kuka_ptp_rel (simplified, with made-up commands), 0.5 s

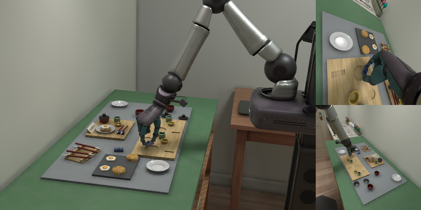R joints 7 48 21 109 -71 -8 24, 522 158 56, 4 -6 -100, 62 78 -2, 19, tips 15 23 124, 15 69 125, 6 45 65, -10 42 58, -22 41 53. Torso joints 774. Base. Camera 211 1467 689, 20 -92 -34, -98 -22 3

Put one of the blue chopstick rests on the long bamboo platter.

PTP_REL {A1 -34.06, A2 -3.82, A3 -28.85, A4 10.36, A5 46.42, A6 -7.82, A7 -6.55}
GRIP(3.7)
